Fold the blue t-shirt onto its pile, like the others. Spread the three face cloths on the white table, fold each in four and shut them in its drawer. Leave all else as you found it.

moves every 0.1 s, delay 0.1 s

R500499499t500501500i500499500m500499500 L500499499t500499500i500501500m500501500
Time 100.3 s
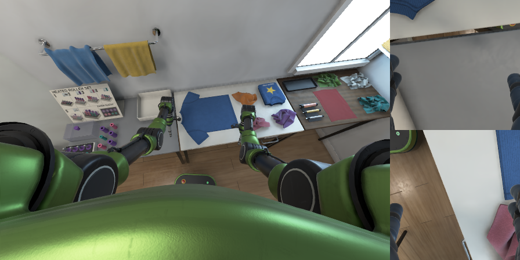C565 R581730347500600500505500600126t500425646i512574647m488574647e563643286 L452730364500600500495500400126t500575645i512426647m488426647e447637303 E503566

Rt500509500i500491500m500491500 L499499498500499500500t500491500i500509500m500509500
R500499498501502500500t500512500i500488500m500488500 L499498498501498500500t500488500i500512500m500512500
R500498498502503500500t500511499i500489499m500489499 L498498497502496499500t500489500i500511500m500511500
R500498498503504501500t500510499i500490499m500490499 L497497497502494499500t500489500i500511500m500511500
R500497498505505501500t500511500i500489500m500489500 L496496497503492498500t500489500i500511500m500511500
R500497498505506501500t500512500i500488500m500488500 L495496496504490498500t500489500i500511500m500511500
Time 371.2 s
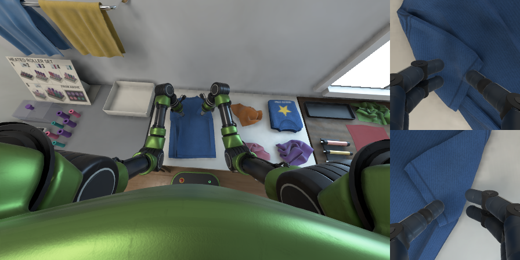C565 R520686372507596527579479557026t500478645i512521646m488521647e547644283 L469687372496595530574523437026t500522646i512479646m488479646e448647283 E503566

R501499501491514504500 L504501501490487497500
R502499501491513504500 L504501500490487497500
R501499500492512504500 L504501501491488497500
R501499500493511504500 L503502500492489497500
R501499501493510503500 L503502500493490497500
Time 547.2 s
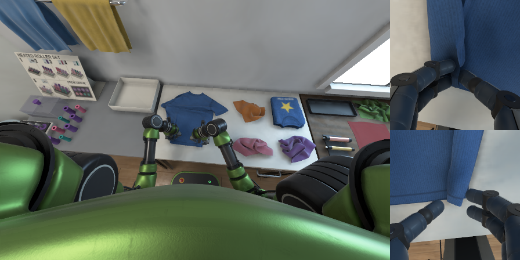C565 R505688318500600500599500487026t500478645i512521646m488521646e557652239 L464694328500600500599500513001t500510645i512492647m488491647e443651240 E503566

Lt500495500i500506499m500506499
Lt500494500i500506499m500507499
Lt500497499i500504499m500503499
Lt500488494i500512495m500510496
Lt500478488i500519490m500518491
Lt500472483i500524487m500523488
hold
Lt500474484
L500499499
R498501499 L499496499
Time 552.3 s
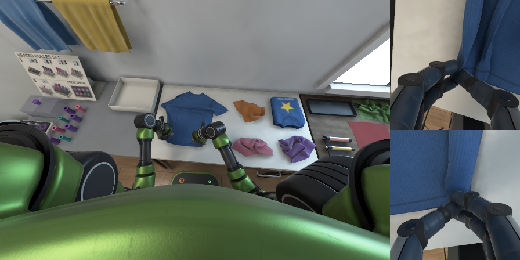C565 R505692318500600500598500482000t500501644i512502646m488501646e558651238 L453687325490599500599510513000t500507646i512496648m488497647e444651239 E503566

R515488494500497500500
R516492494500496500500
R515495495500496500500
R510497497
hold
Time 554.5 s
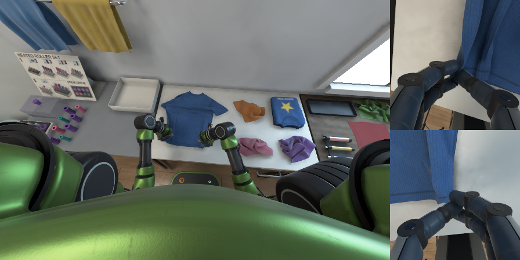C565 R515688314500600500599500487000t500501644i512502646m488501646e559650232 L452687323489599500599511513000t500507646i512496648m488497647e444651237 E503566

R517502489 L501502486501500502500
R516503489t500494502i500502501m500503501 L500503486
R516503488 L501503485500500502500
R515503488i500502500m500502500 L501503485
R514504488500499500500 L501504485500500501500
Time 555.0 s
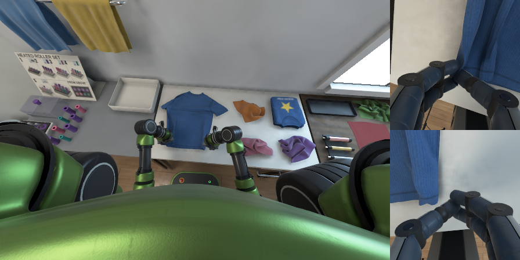C565 R522689310500600500599500488000t500497645i512503647m488503647e559649225 L453688317487599501598513513000t500507646i512496648m488497647e444649230 E503566

R513505488t500499500 L501505485500500501500
R512506488t500501499i500498499m500498499 L502506484
R512507487t500499500i500499500m500499500 L503507484500500502500
R512508487t500499500 L503508484
R511508487m500500499 L503508484
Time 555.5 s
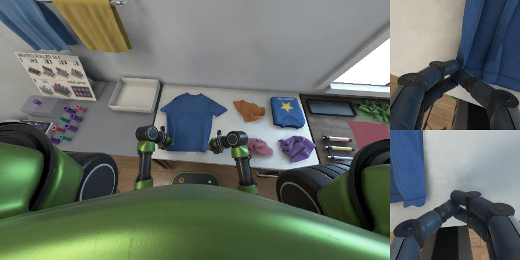C565 R528692304499600500599501489000t500497645i512503646m488503646e558647218 L453691311485599501598515513000t500507646i512496648m488497647e443647223 E503566

R509508488i500501500m500501500 L503508485500500501500
R508507490 L503507487
R506506492i500500499m500499500 L502506489500500501500
R504504494m500499500 L501504493
R502502497 L501502496
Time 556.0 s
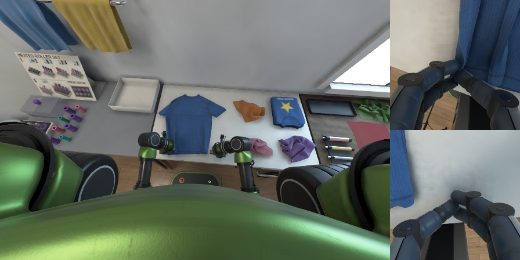C565 R532695300499600500599501489000t500496644i512504646m488504646e556645212 L455694305483599501598517513000t500507646i512496648m488497647e441644216 E503566

hold
L500500499
Rm500500499
hold
L500500500
Rt500500499
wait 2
R498497501t500499500m500501500
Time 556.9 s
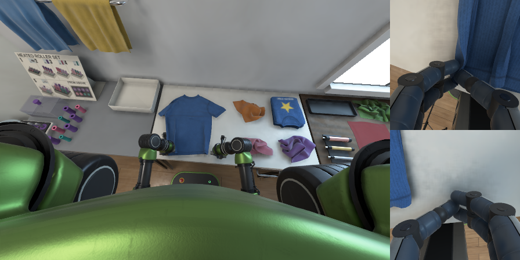C565 R533696299500600500599500489000t500497644i512503646m488503646e556645211 L455695303483599501598517513000t500507646i512496648m488497647e441644215 E503566

R495494502t500494501i500506501m500506501
R491490504500499500500t500485502i500515502m500515502
R488488506500498500500t500480502i500517501m500517501
R485489508500497500500i500514500m500514500
R482493509
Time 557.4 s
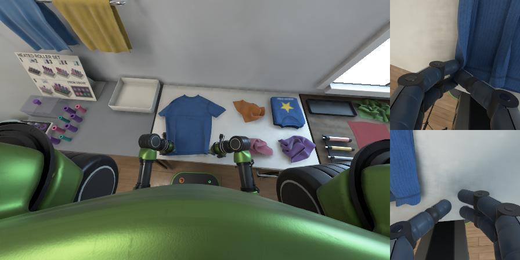C565 R530693300500600500599500490014t500483645i512515647m488515647e558645213 L455695304483599501598517513000t500507646i512496648m488497647e440644215 E503566

R479497511t500498500
R478499511m500501500
R481501509t500501500
R487502506
R493506503t500501500i500499500m500499500
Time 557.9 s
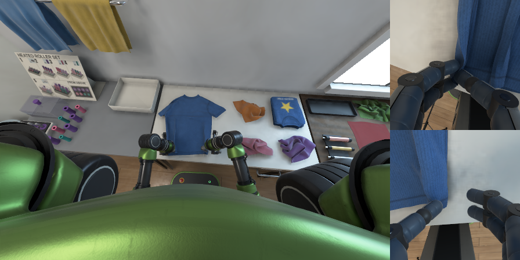C565 R521691305500600500600500492029t500476646i512523647m488523647e561648221 L455695303483599501598517513000t500507646i512496648m488497647e440644215 E503566

R497510502
R498514501
R499515500
R500513499
R500510499
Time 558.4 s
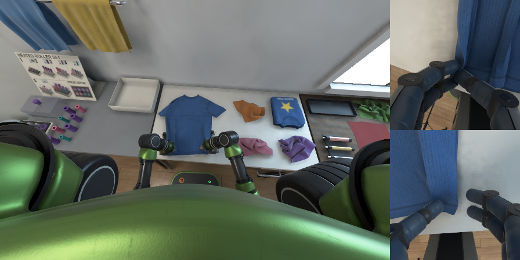C565 R519696306500600500600500492027t500477645i512522647m488522647e561648223 L455695303483599501598517513000t500507646i512496648m488497647e441644215 E503566

R500506500
hold
hold
hold
R500503499t500504500i500495500m500495500
R499503499
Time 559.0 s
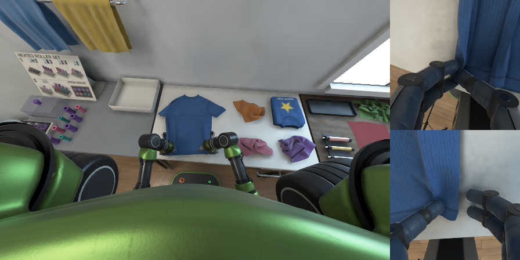C565 R519698306499600500600501492027t500478645i512522647m488522647e561648222 L455695304483599501598517513000t500507646i512496648m488497647e441644215 E503566

Ri500495500m500495500
R499503500t500503501i500495500m500495500
R499502500t500503501i500495500m500495500
R499502499t500503501i500495500m500495500
R499503499t500504500i500495500m500495500
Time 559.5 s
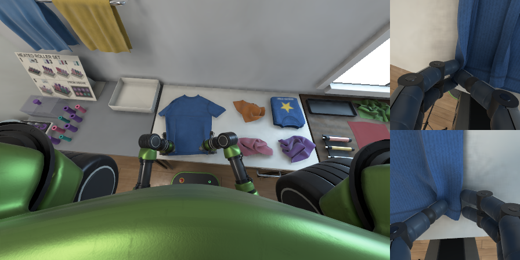C565 R518698306499600500600501492014t500483645i512514647m488514647e562648223 L455695304483599501598517513000t500507646i512496648m488497647e441644215 E503566

R499503499t500504500i500495500m500495500
Rt500504500i500495500m500495500
Rt500504501i500495500m500495500
Ri500494500m500494500
Rt500499501i500494500m500494500
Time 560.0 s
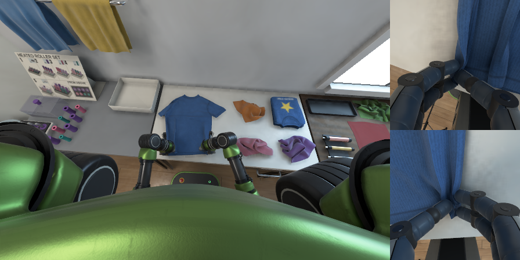C565 R517698306499600500600501492002t500488645i512508647m488508647e562648223 L455695304483599501598517513000t500507646i512496648m488497647e441644215 E503566

Rt500498500i500494499m500494499
Rt500506497i500495497m500494497
Rt500516493i500488494m500488494
Rt500525488i500482490m500482490
Rt500525487i500482490m500481490
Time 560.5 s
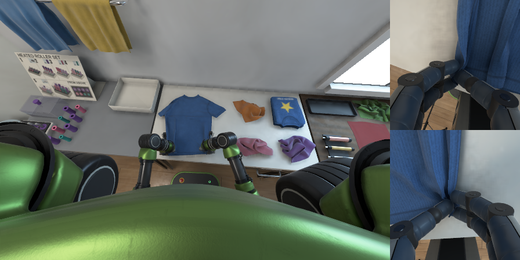C565 R517698306499600500600501492000t500491644i512503646m488503647e562648223 L455695304483599501598517513000t500507646i512496648m488497647e441644215 E503566

Rm500482490
Rt500522488
R501500499
R501496499
R502492499
R504488499
R506488498
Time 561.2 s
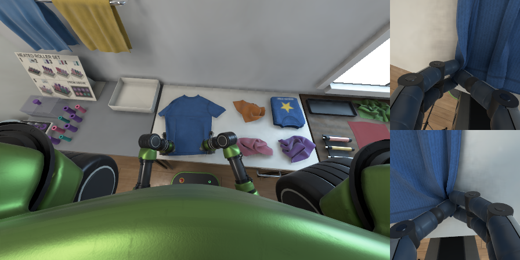C565 R518697306500600500600500492000t500493644i512502646m488503646e562648223 L455695303483599501598517513000t500507646i512496648m488497647e441644215 E503566

R507490497
R509493496
R512496496
R513498496
R512499496
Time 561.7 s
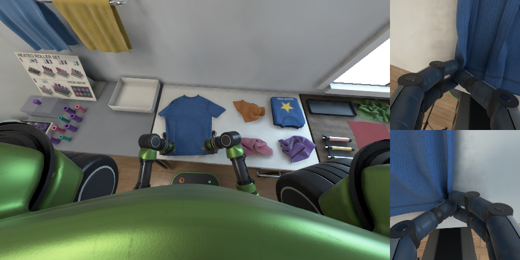C565 R521693305500600500600500492000t500493644i512502646m488503646e561648221 L455695303483599501598517513000t500507646i512496648m488497647e441644215 E503566

R509499497
R505500498
hold
hold
hold
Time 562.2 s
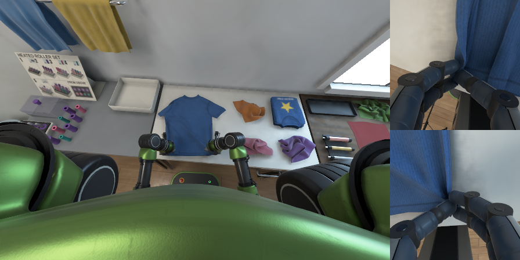C565 R525693304500600500600500492000t500493644i512502646m488503646e560647218 L455695303483599501598517513000t500507646i512496648m488497647e441644215 E503566

hold
R500500499 L499500499500500501500
R501501499 L497501499500500502500
R501502498 L495501499500499503500
R501503498 L493501500501499504500
R501503498 L493501500501498505500
R501503498 L493502499501499505500
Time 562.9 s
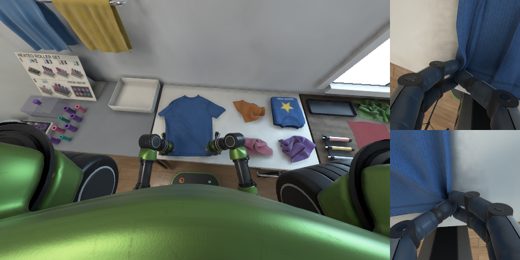C565 R525694303500600500600500492000t500493644i512502646m488503646e560647218 L453695303479598501597521514000t500507646i512496648m488497647e440644215 E503566

R501503497 L492502499500499505500
R501503497 L492502499500499505500
R501503498 L493501499501499504500
L495501499501499503500
R500501499
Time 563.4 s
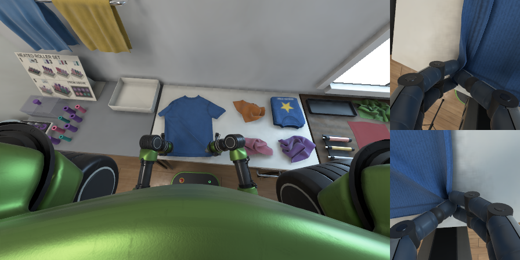C565 R526695302500600500600500492000t500493644i512502646m488503646e560647217 L449696303472596502595527516000t500507646i512496648m488497647e439643214 E503566

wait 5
L500500500
hold
L500500501
hold
L500500500
hold
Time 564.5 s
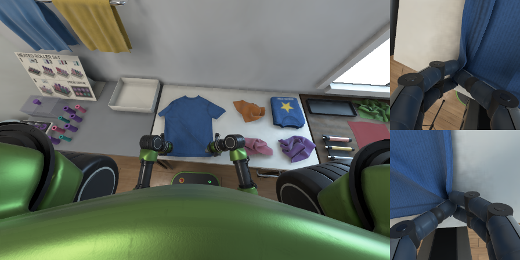C565 R526695302500600500600500492000t500493644i512502646m488503646e560646217 L449696303471596502594528517000t500507646i512496648m488497647e439643214 E503566

Li500522488m500520489
Lt500483490i500513492m500511493
Lt500501497i500495498m500495498
Lt500514499i500488499m500484499
Lt500517501i500482500m500482501
Lt500515501m500485501
Lt500506501i500492500m500493501
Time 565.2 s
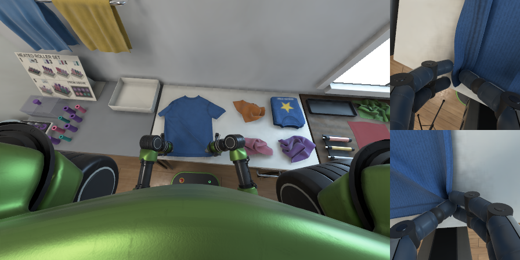C565 R526695302500600500600500492000t500493644i512502646m488503646e560646217 L449697303471596502594528517014t500517645i512486646m488485646e439643214 E503566

Lm500498500
Lt500502501
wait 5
L500498500
L500496500
L500494500t500502501
L501492500t500501500
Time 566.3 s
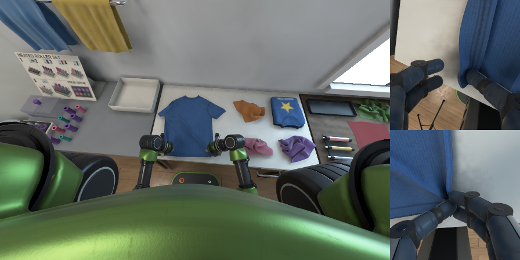C565 R526695302500600500600500492000t500493644i512502646m488503646e560646217 L449696303471596502594528517028t500523646i512478646m488478647e439643214 E503566

L502490500t500499500
L502487501
L503486501
L504486502
L506486503500499499500
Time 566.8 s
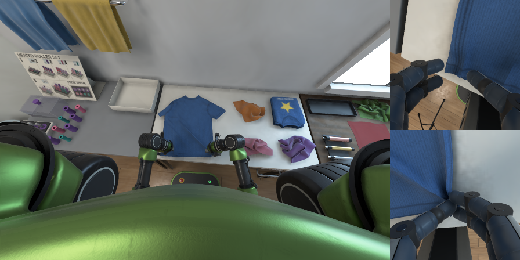C565 R526695302500600500600500492000t500493644i512502646m488503646e560646217 L450691304471596502594528517028t500523646i512478646m488478647e439644215 E503566

L508487505500498497500
L513488508500496496500
L518488513500495494500
L523488518500495493500
L528489522500495493500
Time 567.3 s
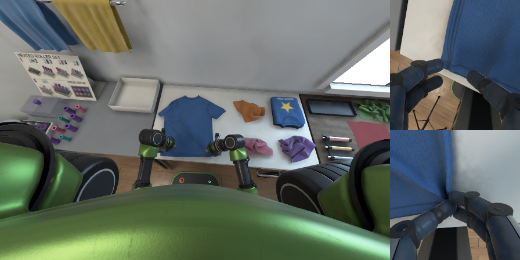C565 R526695302500600500600500492000t500493644i512502646m488503646e560646217 L455685307475597501595524520027t500523646i512478646m488478647e438646220 E503566

L532490526500495493500
L536490529501495493500
L539491532501495493500
L541491533501495493500
L542492534500495493500
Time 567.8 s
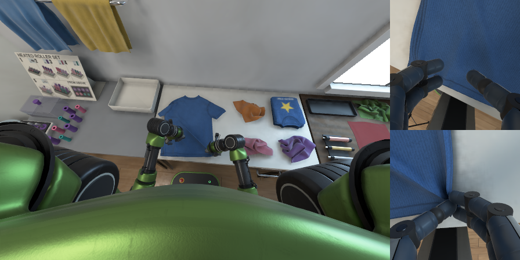C565 R526695302500600500600500492000t500493644i512502646m488503646e560646217 L470681319486599500595514528027t500523646i512478646m488478647e438650235 E503566

L542493535501495492500
L542494535501495492500
L542495534501495493500
L540496532501495493500
L538497530501495493500
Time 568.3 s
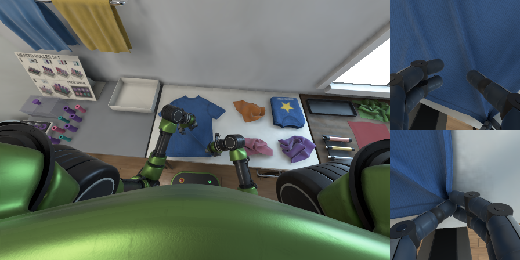C565 R525695302500600500600500492000t500493644i512502646m488503646e560646216 L489678335497600499593503536027t500523646i512478646m488478647e444652254 E503566

L536499528501495494500
L535500527500494496500
L534501526500494497500
L534502526500493497500
L533503526500493497500
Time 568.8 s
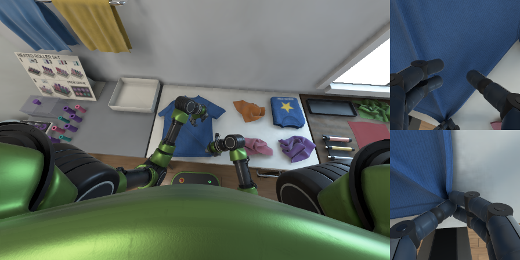C565 R525695302500600500600500492000t500493644i512502646m488503646e560646216 L506678348504600499590497544027t500523646i512478646m488478647e451650268 E503566

L533504526500493497500
L533505525500494497500
L533507525500494498500
L533508525500493498500
L533509525500493498500
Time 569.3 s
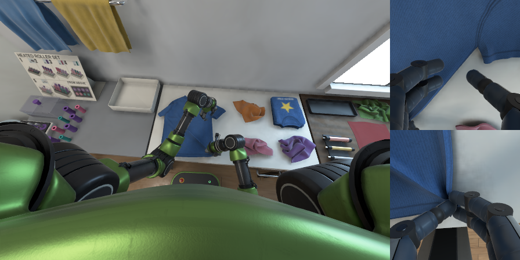C565 R525695302500600500600500492000t500493644i512502646m488503646e560646216 L522680360508600498585494553027t500523646i512478646m488478647e459646280 E503566

L532510525500493497500
L531510524501494497500
L529510522501494498500
L526510519500495498500
L522509517500495498500
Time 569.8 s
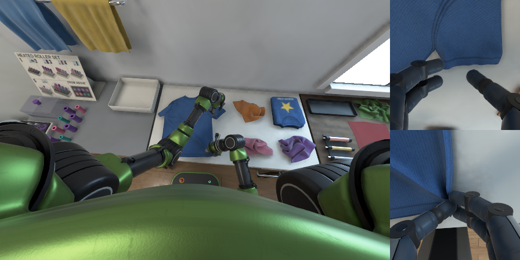C565 R525695302500600500600500492000t500493644i512502646m488503646e560646216 L536685372511599499578492561027t500523646i512478646m488478647e469640290 E503566

L519508515500496498500
L517507513501497499500
L514506510501497499500
L511505508
L507503505500498499500
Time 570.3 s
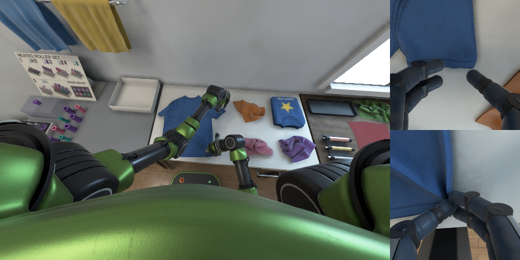C565 R525695302500600500600500492000t500493644i512502646m488503646e560646216 L546689379513599499574491566027t500523646i512478646m488478647e475634297 E503566

L504501503
hold
hold
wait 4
L498499499
hold
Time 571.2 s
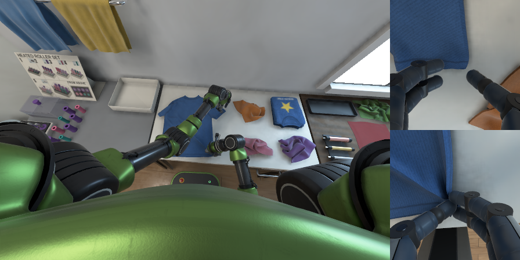C565 R525695302500600500600500492000t500493644i512502646m488503646e560646216 L548690381514599499573490568027t500523646i512478646m488478647e477632299 E503566

hold
hold
L499500499500500501500
L500501499500500502500
L500504500500500504500
L500506500501500505500
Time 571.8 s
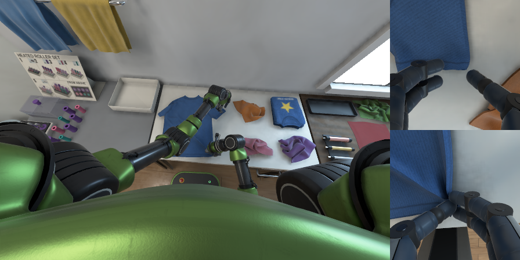C565 R525695302500600500600500492000t500493644i512502646m488503646e560646216 L548691381513599499573491568027t500523646i512478646m488478647e477632299 E503566

L499508500501500506500
L499509499501500506500
L500511499500500506500
L500512499500500505500
L499512499500500504500
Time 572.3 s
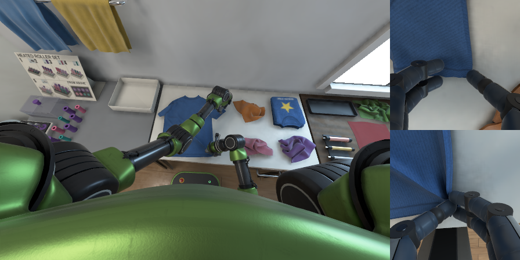C565 R525695302500600500600500492000t500493644i512502646m488503646e560646216 L547695381504600500574497567027t500523646i512478646m488478647e480630301 E503566

L499510499
hold
hold
Lm500501500
hold
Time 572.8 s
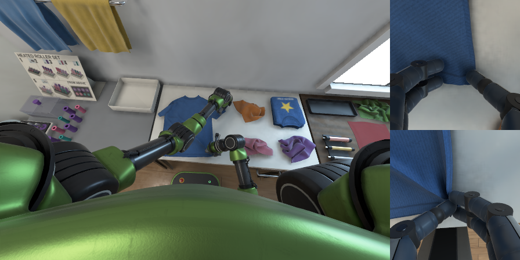C565 R525695302500600500600500492000t500493644i512502646m488503646e560646216 L548698381500600500574500568027t500522646i512478646m488478646e482628302 E503566

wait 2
Lt500496500i500503501m500503501
Lt500495500i500504500m500504500
Lt500495500i500505500m500505500
Lt500495500i500505500m500505500
Lt500495500i500505500m500505500
Lt500495500i500505500m500505500
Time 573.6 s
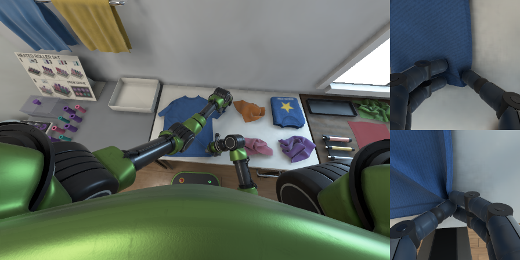C565 R525695302500600500600500492000t500493644i512502646m488503646e560646216 L548698381500600500574500568016t500517646i512483646m488483646e482628302 E503566

Lt500495500i500505500m500505500
Lt500495500i500505500m500504500
Lt500495500i500505500m500504500
Lt500495500i500505500m500504500
Lt500495500i500505500m500504500
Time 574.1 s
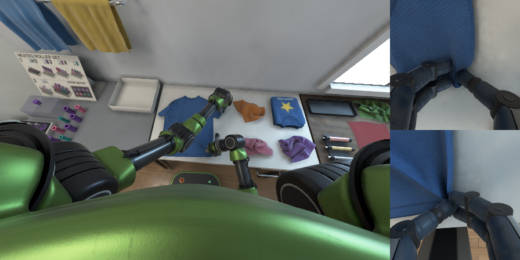C565 R525695302500600500600500492000t500493644i512502646m488503646e560646216 L548698381500600500574500568002t500509646i512490647m488490646e482628302 E503566

Lt500494500i500505500m500505500
Lt500499500i500506500m500505500
Lt500499499i500507499m500506499
Li500503499m500508499
Lt500495498i500504498m500503499
Lt500487494i500510496m500508496
Lt500478489i500517492m500515492
Lt500472483i500522488m500521488
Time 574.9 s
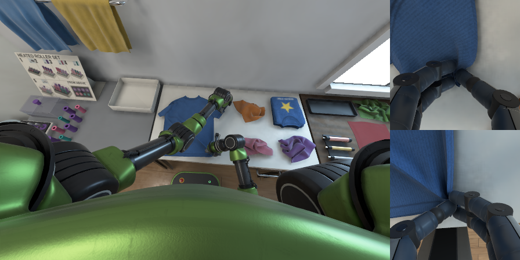C565 R525695302500600500600500492000t500493644i512502646m488503646e560646216 L548698381500600500574500568000t500508646i512493647m488494647e482628302 E503566

Lm500520489
Li500520489
hold
L499502498
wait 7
L498498498500500499500
L497494498500500498500
L497490499500500496500
